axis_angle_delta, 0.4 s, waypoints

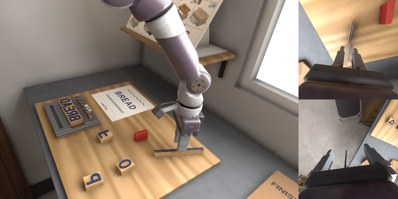R 347 -51 286, 0 0 -100, 0 100 0, 94. L 496 444 65, -1 0 -100, -51 86 1, 26. Base. Camera 569 -28 514, -31 78 -54, 91 40 6

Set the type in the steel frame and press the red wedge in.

right position: 0.0 0.0 0.0; rotation: 0.79 -0.61 -0.08 0.1
left position: 0.0 0.1 -0.4; rotation: -0.08 -0.68 0.73 0.2
base: 0.0 0.0 0.0
